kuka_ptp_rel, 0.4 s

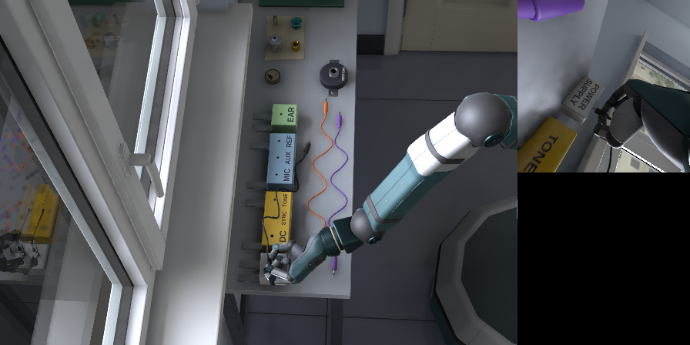R joints -31 44 106 -48 -81, 671 333 63, 96 -12 -26, 12 99 -1, 0, tips 18 37 106, 19 56 107, 6 45 63. Torso joints 478. Camera 400 1032 1766, 17 -46 -87, -97 -22 -7

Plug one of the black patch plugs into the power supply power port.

PTP_REL {A1 0.05, A2 -0.88, A3 -0.53, A4 4.27, A5 2.76}
